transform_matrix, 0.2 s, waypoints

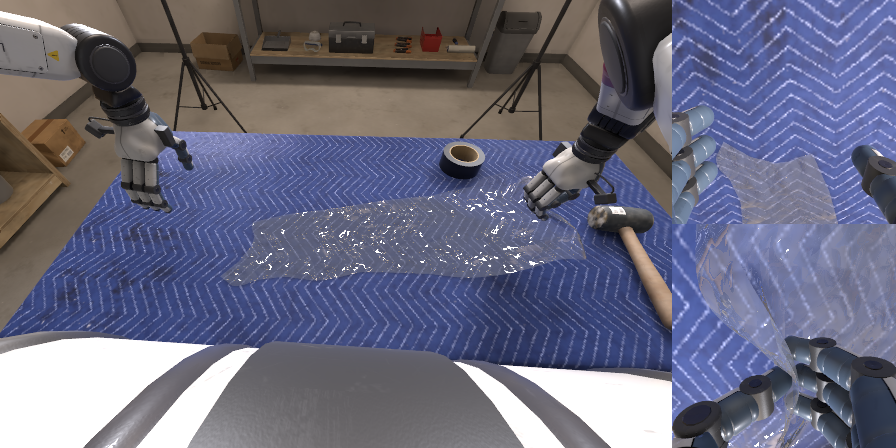R 602 -427 101, 0 0 -100, -20 98 0, 0, tips 0 -4 140, 23 7 144, 0 12 146, -23 7 144. L 550 361 176, 0 0 -100, 99 -14 0, 100, tips 0 60 145, 23 -58 146, 0 -58 146, -23 -58 146. Camera 151 5 580, 62 4 -79, 6 -100 0
right matrix: -0.980 -0.197 0.002 0.602 -0.197 0.980 -0.003 -0.427 -0.001 -0.004 -1.000 0.101; gripper: 0.000; thumb: 0.000 -0.004 0.140; index: 0.023 0.007 0.144; middle: 0.000 0.012 0.146; ring: -0.023 0.007 0.144
left matrix: 0.143 0.990 -0.004 0.550 0.990 -0.143 0.003 0.361 0.003 -0.005 -1.000 0.176; gripper: 0.100; thumb: 0.000 0.060 0.145; index: 0.023 -0.058 0.146; middle: 0.000 -0.058 0.146; ring: -0.023 -0.058 0.146

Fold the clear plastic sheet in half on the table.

right matrix: -0.980 -0.198 -0.001 0.607 -0.198 0.980 -0.003 -0.468 0.001 -0.002 -1.000 0.136; gripper: 0.001; thumb: 0.000 0.000 0.138; index: 0.023 0.006 0.144; middle: 0.000 0.006 0.144; ring: -0.023 0.005 0.144
left matrix: 0.143 0.990 -0.004 0.550 0.990 -0.143 0.004 0.361 0.003 -0.005 -1.000 0.176; index: 0.023 -0.058 0.147; middle: 0.000 -0.058 0.147; ring: -0.023 -0.058 0.147
